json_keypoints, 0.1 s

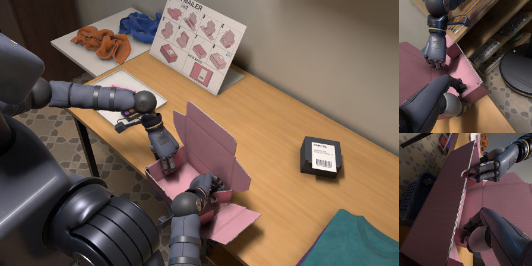R 471 -170 823, 51 -41 -75, 63 77 1, 0, tips 14 38 124, 19 51 125, 4 49 125, -13 49 121, -28 49 109. L 472 38 826, 4 10 -99, 25 96 10, 16, tips 15 -42 124, 23 -73 125, 6 -73 124, -11 -44 55, -22 -42 50. Base. Camera -72 -449 1752, 58 37 -73, 57 -82 4
{"right": {"points": [409.9, -120.3, 913.0, 464.9, -177.6, 822.5, 477.6, -162.2, 822.6], "thumb": [14.3, 38.2, 123.6], "index": [19.3, 51.1, 124.5], "middle": [3.9, 49.2, 124.6], "ring": [-12.9, 48.5, 121.5], "little": [-28.1, 49.1, 109.3]}, "left": {"points": [466.5, 27.0, 945.0, 476.1, 55.8, 827.5, 467.2, 21.2, 823.8], "thumb": [14.8, -42.1, 124.1], "index": [23.4, -72.7, 124.5], "middle": [5.9, -73.3, 123.9], "ring": [-10.6, -43.6, 54.6], "little": [-22.4, -41.8, 50.5]}, "base": [0.0, 0.0, 0.000]}

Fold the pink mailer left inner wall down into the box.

{"right": {"points": [410.3, -120.0, 905.2, 463.7, -176.8, 813.4, 476.3, -161.3, 813.4], "thumb": [22.0, 64.1, 111.6], "index": [19.5, 39.8, 119.5], "middle": [5.1, 37.8, 117.7], "ring": [-12.4, 47.0, 120.5], "little": [-28.0, 49.1, 109.3]}, "left": {"points": [467.7, 25.5, 932.9, 473.6, 47.8, 814.7, 468.4, 27.7, 812.5], "thumb": [15.8, -50.1, 121.1], "index": [23.7, -71.4, 124.3], "middle": [5.9, -73.4, 123.7], "ring": [-10.3, -43.2, 55.9], "little": [-21.9, -41.8, 50.7]}}
